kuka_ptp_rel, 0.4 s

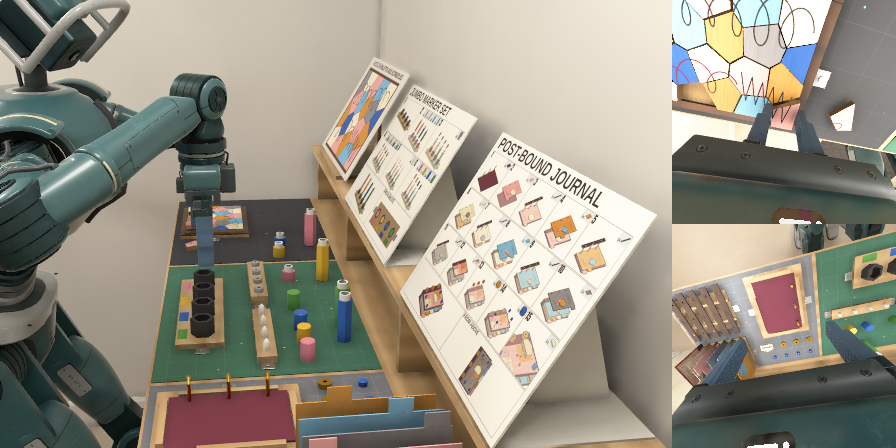R joints 111 81 -83 127 -71 109 -131, 311 -332 290, 1 0 -100, 0 100 0, 110. L joints 94 104 -114 106 -97 71 3, 272 540 44, -1 0 -100, 0 -100 0, 32. Torso joints 390. Base. Camera 325 -1344 652, 16 94 -31, 99 -16 2

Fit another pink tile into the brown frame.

L: PTP_REL {A1 -0.61, A2 -0.58, A3 -0.89, A4 -0.41, A5 -0.12, A6 -1.51, A7 0.25}
L: GRIP(26.5)
